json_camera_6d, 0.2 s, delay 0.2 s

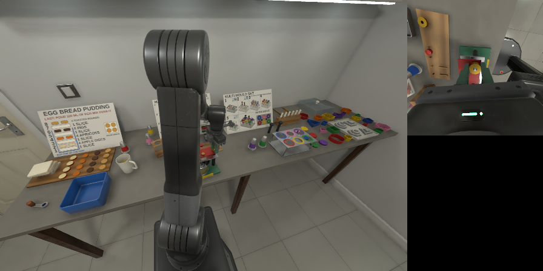R 60 76 744, 0 77 64, 50 56 -66, 26. Base. Camera 685, 0 -76 -65
{"arm": {"position": [0.060, 0.076, 0.744], "rotation": [0.865, -0.321, 0.386, 0.502, 0.558, -0.661], "gripper": 0.026}, "base": [0.000, 0.000, 0.000]}

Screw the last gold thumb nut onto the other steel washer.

{"arm": {"position": [0.060, 0.075, 0.745], "rotation": [0.872, -0.313, 0.377, 0.490, 0.562, -0.666], "gripper": 0.042}, "base": [0.000, 0.000, 0.000]}
